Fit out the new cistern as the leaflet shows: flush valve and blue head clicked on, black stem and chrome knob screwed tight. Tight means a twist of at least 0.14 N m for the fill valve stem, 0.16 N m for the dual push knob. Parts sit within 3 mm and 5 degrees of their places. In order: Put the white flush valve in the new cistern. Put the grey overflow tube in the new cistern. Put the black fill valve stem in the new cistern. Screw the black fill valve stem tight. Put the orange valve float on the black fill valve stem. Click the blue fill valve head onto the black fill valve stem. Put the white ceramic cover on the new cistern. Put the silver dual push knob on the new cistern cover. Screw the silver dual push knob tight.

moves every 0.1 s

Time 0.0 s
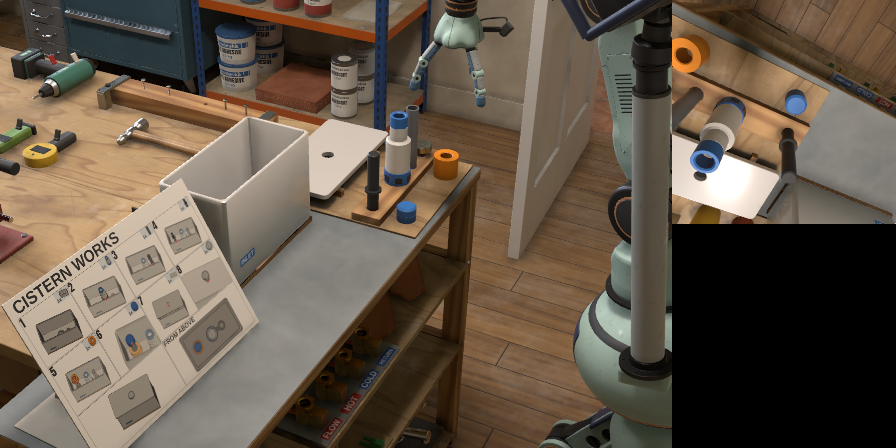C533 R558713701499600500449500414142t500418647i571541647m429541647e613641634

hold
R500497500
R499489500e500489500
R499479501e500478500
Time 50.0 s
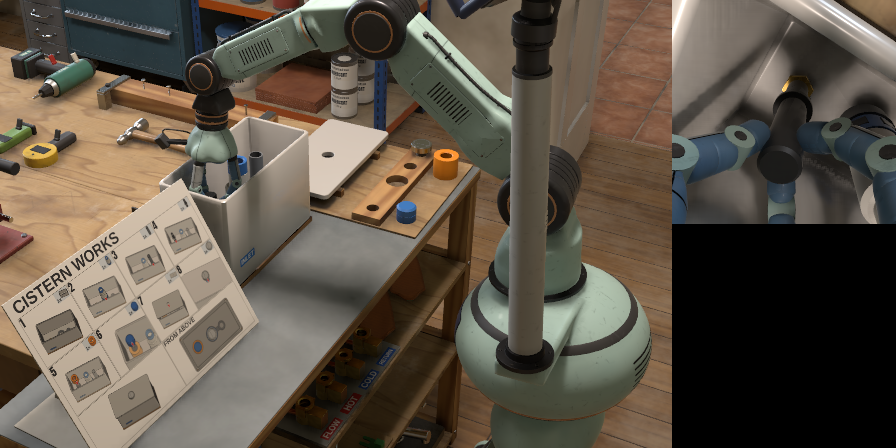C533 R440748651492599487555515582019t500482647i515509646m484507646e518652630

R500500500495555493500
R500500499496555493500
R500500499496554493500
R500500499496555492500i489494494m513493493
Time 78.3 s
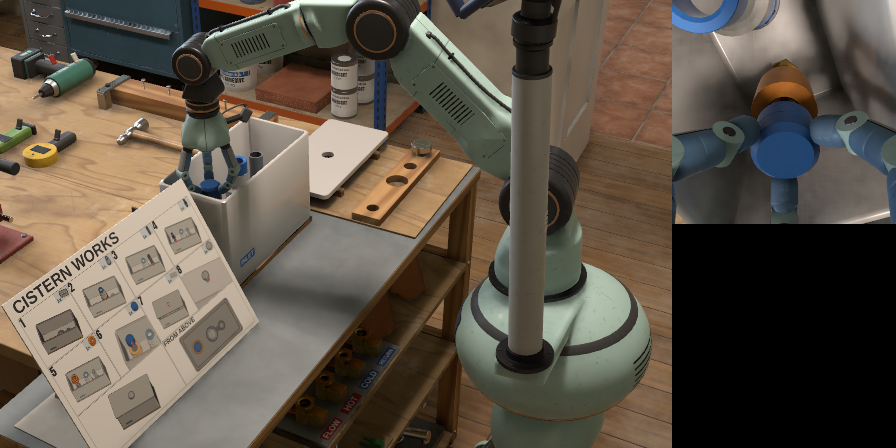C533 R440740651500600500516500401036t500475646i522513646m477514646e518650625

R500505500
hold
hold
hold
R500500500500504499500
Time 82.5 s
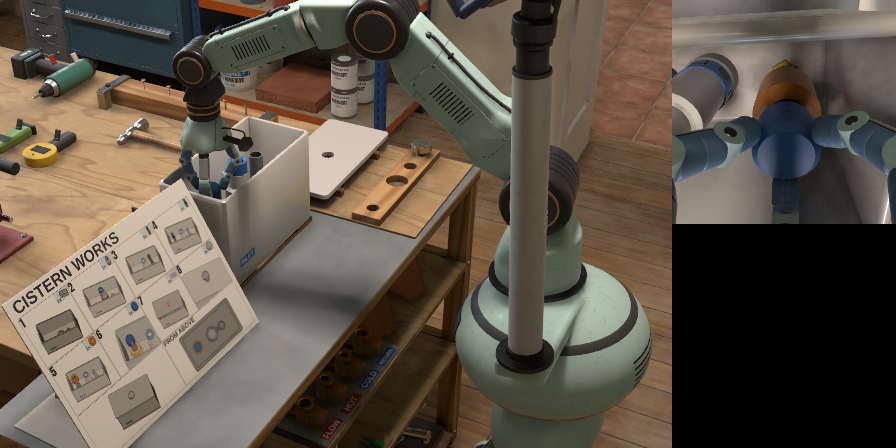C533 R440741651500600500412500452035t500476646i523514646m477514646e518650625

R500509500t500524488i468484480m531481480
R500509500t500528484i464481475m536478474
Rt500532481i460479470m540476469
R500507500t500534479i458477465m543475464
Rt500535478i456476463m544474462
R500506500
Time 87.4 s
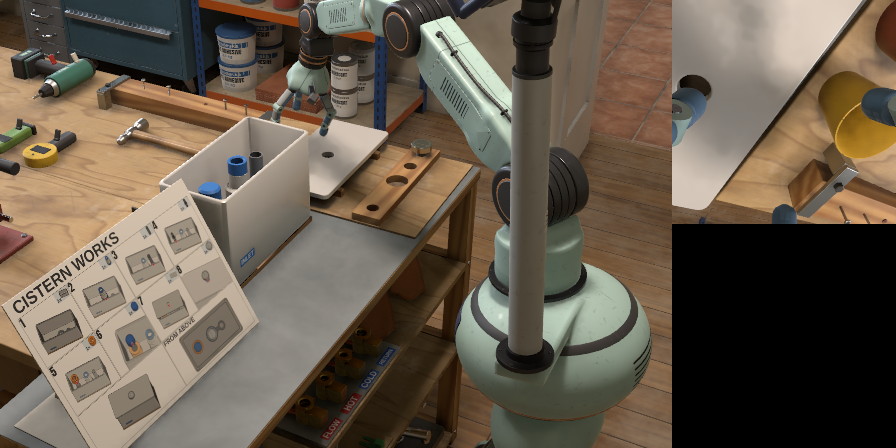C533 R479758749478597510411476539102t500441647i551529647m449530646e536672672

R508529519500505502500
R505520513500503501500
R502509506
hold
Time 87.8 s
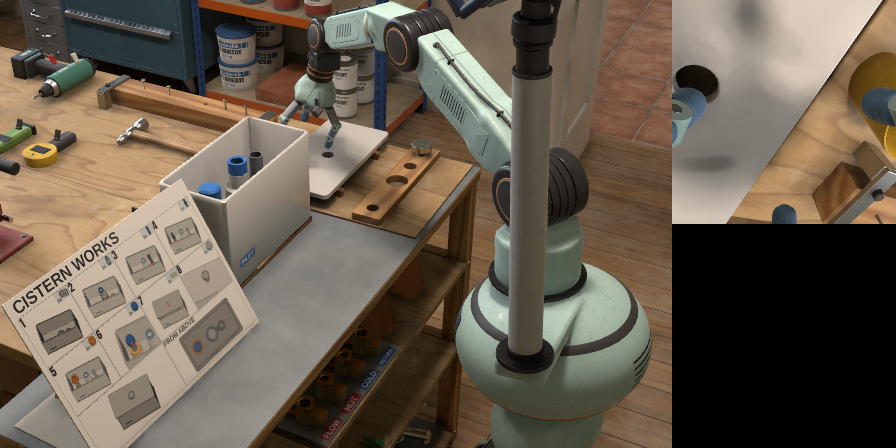C533 R481767755477597511413475543102t500441647i551529647m449530646e537680677

hold
R499508500501501500500
R499517500501502500500
R498521500
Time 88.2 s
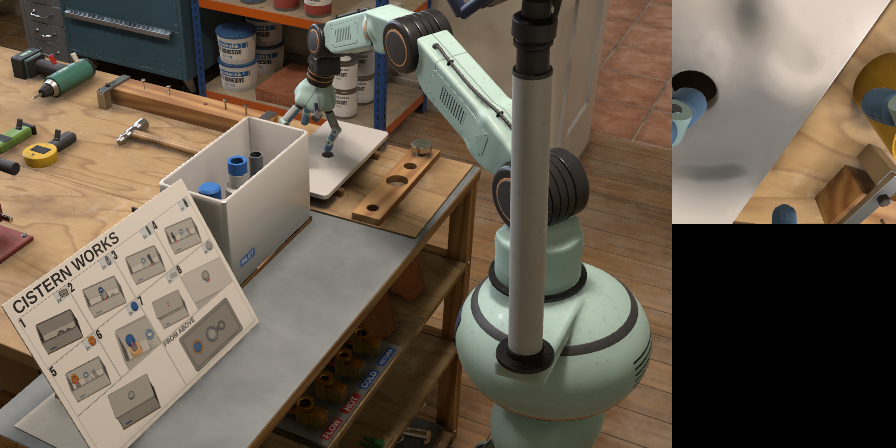C533 R481771755477597512414474544102t500441647i551529647m449530646e537681677

R497520501
R496519502
R495516502
R496509502
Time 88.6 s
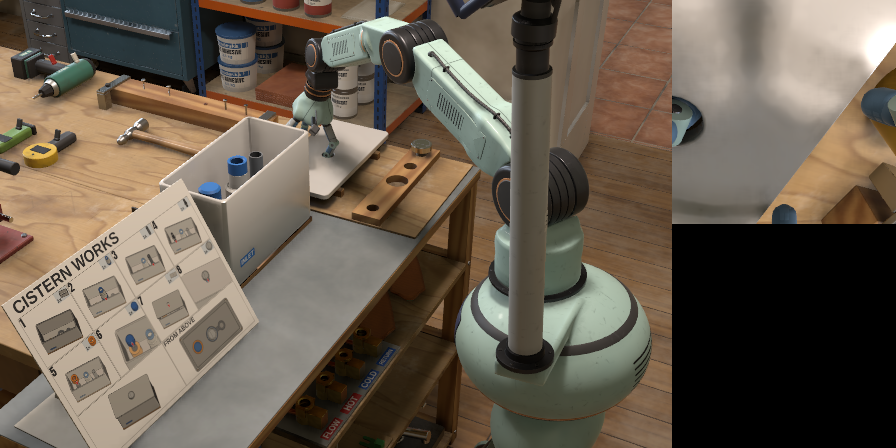C533 R479779756477597512414474545102t500441647i551529647m449530646e535687679

hold
hold
Rt500508500i495497500m505497500
Rt500514500i490494500m511494500
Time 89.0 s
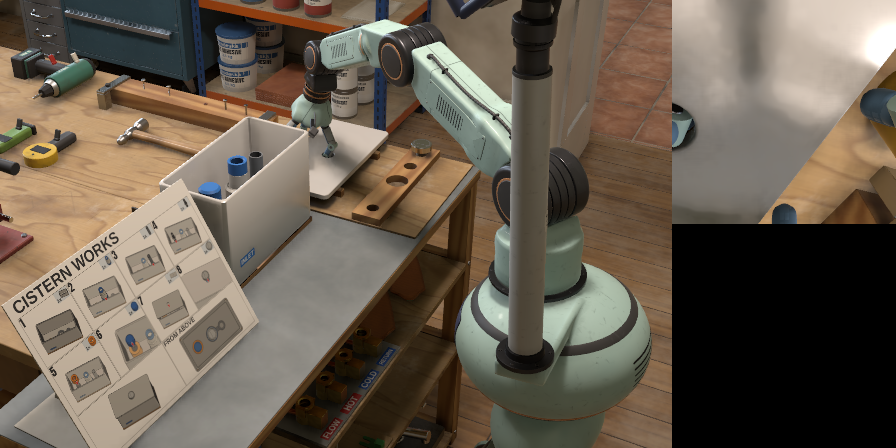C533 R479780756477597512414474545097t500444647i549528647m451529646e535688679

Rt500508500i490494500m511494500
Rt500498500i490494500m511494500
Ri490494500m510494500
Ri490494500m510494500
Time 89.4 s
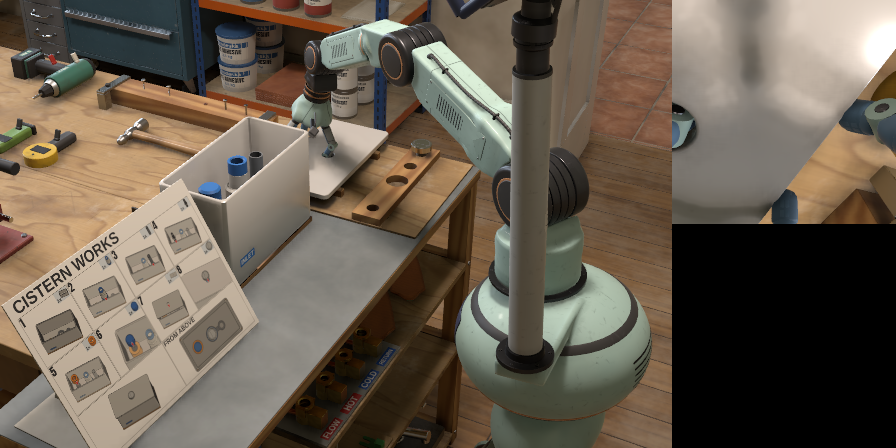C533 R479779756477597513414474545079t500442647i537521647m464522647e535688679

Ri489494500m510494500
Ri489494500m510493500
Ri489493500m510493500
Rt500512500i491493497m509493497
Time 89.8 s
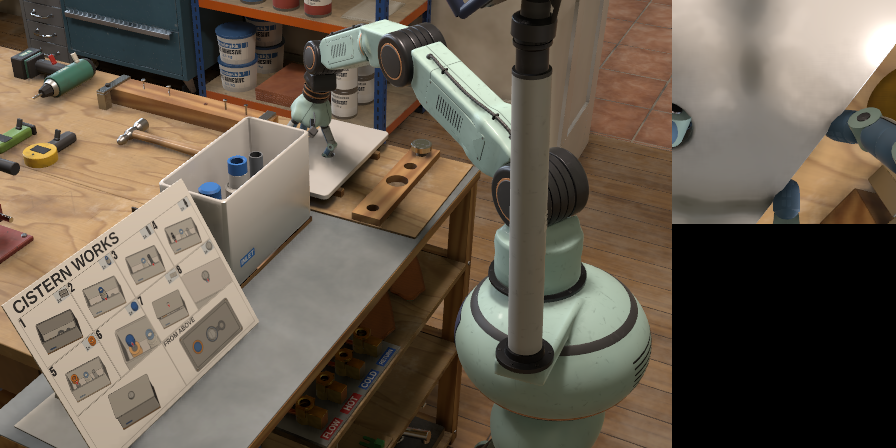C533 R479779756477597513414474544068t500441647i528518648m472519648e535688679

Rt500530496i474483485m527483485
Rt500545488i460475469m540474469
Rt500548486i460472466m540472467
Ri469472471m530472472
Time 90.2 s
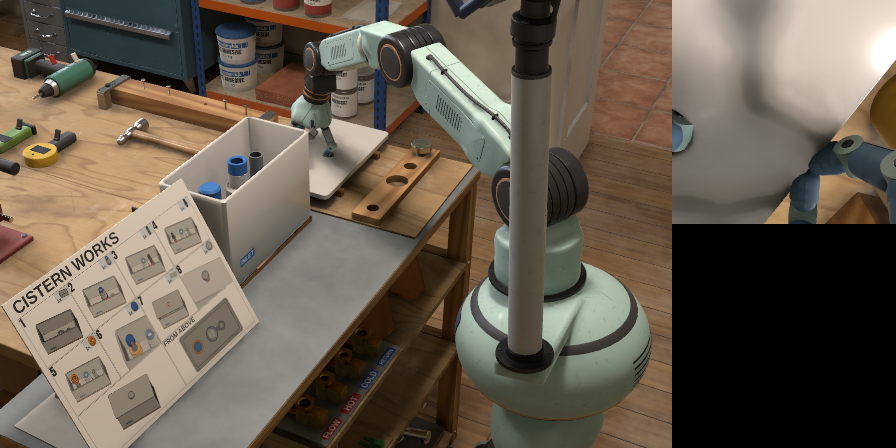C533 R479780756478597512414475545047t500447646i506520639m494520639e535688679

Rt500544487i479473478m521473478
R501497500500500501500m519473479
hold
hold
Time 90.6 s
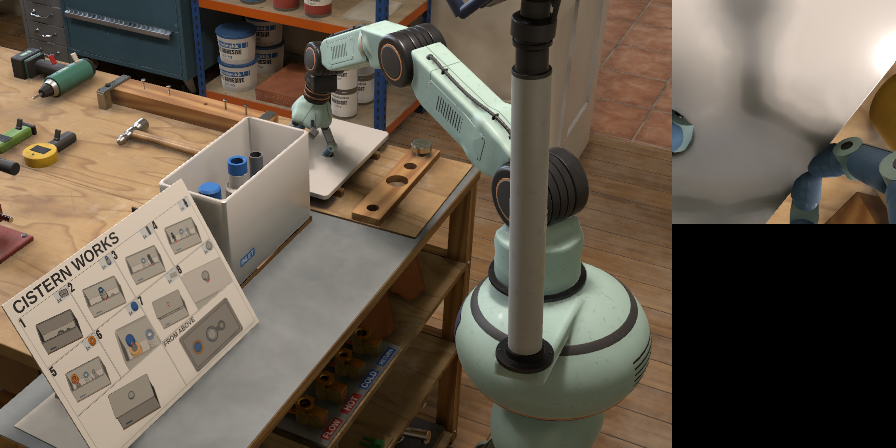C533 R479780756477597512414474545047t500448646i506520639m494520639e535688679

R500485500500500499500
R500471500499500498500
R499455498499500498500
R500440496499500497500
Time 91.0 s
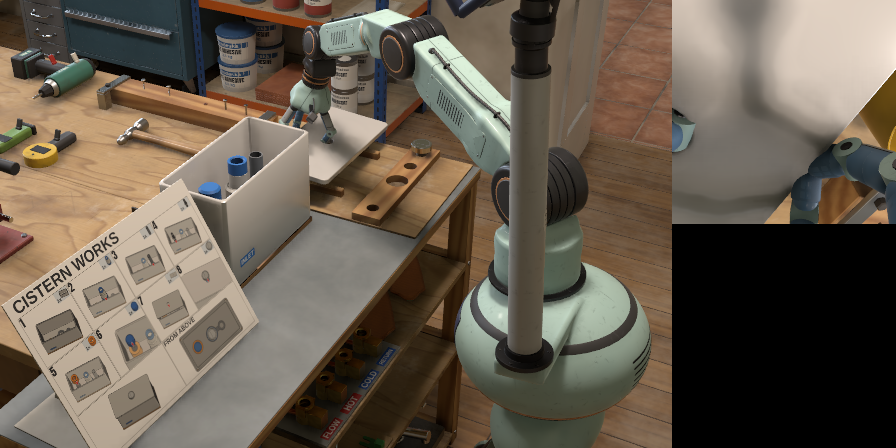C533 R478768756477597512414474545047t500447646i506520639m494520639e536684678

R500436493499500496500
R499440493498500496500
R498443492
R497443491
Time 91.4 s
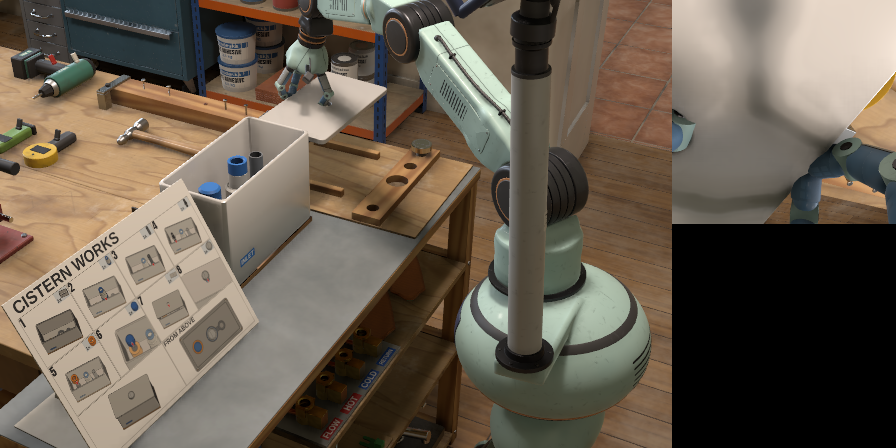C533 R477744754478597511414475545047t500447646i506520639m494520639e537674674

R494445484498500496500
R490450476
R484462466498500495500
R480474458498500495500
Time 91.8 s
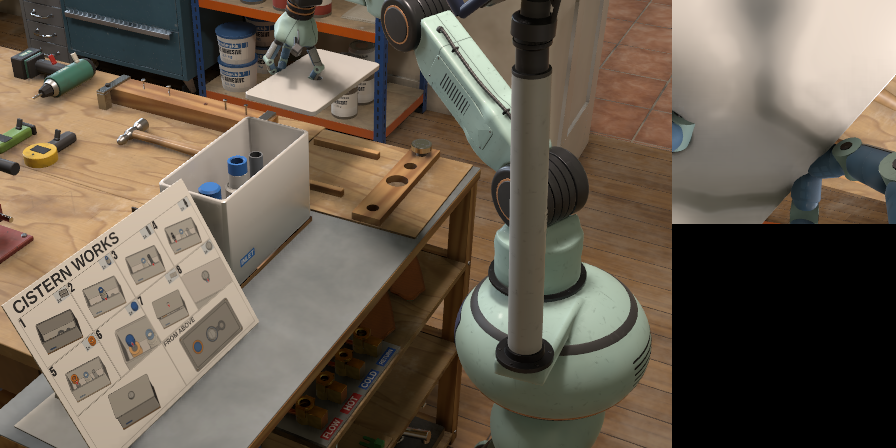C533 R471727743480597511414478545047t500447646i506520639m494520639e536665667

R476483453497501495500
R477488452497501495500
R477491452497500494500
R476490452
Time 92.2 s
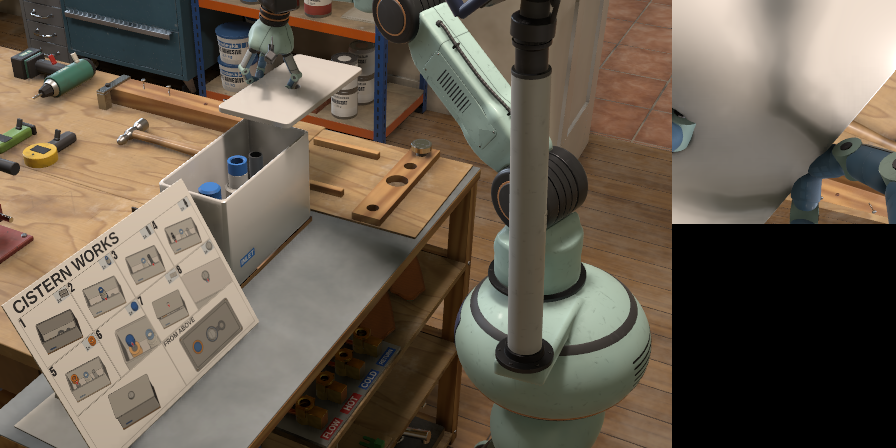C533 R460724723484598509413481546047t500447646i506520639m494520639e532656656

R476489452497500495500
R476489452497501495500
R476489452497501495500
R477490452497500494500
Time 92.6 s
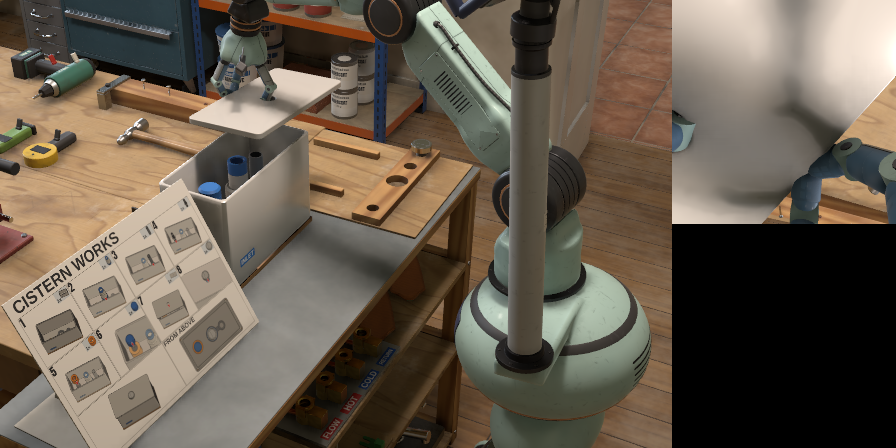C533 R449721702487599508413485548047t500447646i506520639m494520639e527652646

R477490453497500494500
R476491453497500495500
R478498455497500495500
R480505460497500495500
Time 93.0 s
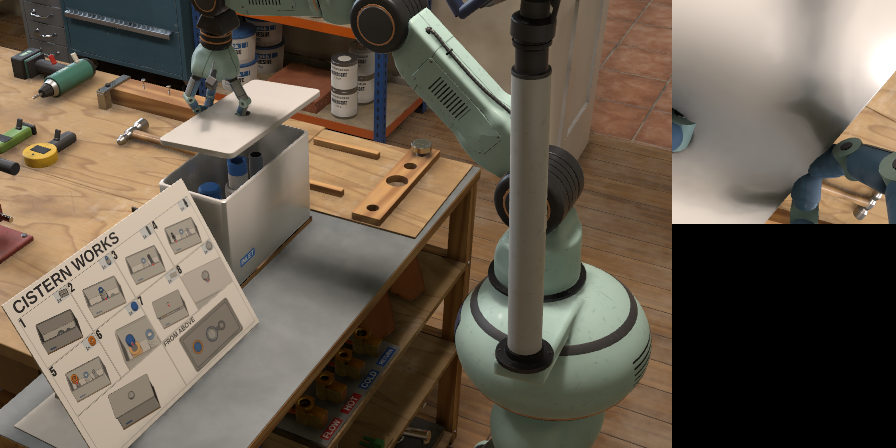C533 R439721683491599506413489548047t500447646i506520639m494520639e522652638

R489512475
R498515491
R503509500
R503500501
